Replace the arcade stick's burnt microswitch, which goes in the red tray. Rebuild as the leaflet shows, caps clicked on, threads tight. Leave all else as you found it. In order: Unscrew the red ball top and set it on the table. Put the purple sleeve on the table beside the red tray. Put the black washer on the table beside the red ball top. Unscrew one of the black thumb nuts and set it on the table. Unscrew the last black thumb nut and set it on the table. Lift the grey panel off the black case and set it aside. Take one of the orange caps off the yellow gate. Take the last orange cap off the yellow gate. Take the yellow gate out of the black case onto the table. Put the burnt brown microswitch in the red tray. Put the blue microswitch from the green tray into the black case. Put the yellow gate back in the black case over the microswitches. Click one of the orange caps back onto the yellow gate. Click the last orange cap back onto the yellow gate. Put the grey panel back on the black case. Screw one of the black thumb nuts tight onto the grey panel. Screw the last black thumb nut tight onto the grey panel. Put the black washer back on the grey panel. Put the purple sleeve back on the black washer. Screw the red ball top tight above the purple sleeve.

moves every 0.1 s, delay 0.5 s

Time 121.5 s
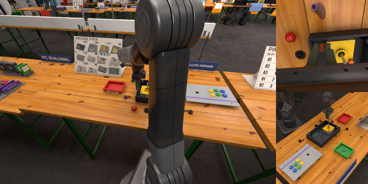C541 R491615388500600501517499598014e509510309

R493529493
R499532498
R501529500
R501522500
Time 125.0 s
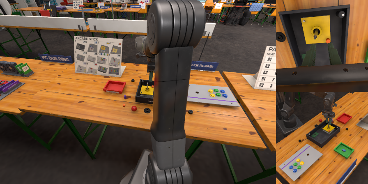C541 R519611408500600500517500598027e515515325

R500499498
hold
hold
R500508499
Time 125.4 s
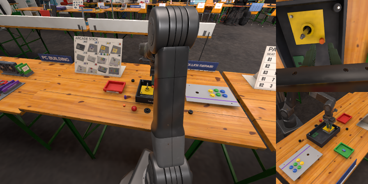C541 R521618410500600500517500598027e515517328

R500516499
R500517499
R501513498
R501511499
R500509499
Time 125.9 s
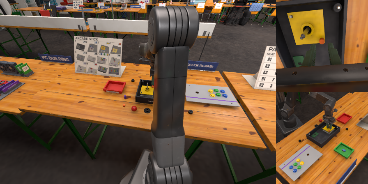C541 R521620410500600500517500598027e515517329

R500505499
hold
hold
R500499499500500500480
